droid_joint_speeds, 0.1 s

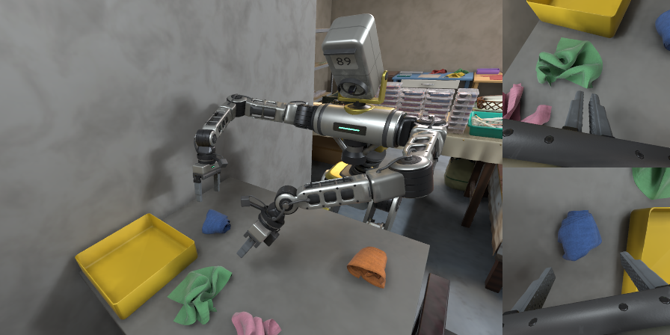R joints 114 59 -121 90 100 -69 -80, 512 -346 146, 20 6 -98, 94 28 20, 100. L joints 90 8 -104 66 83 -40 -13, 611 -70 107, 45 -43 -78, -89 -31 -34, 10. Torso joints 362. Base. Camera 943 330 637, -63 -63 -45, -68 73 -8

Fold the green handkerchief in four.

[0.04, -0.01, 0.02, -0.02, 0.03, -0.06, -0.01, 0.09, -0.02, 0.00, 0.03, -0.01, -0.01, -0.02, -0.02, 0.91, -0.025, 0.000, 0.000, 0.00]
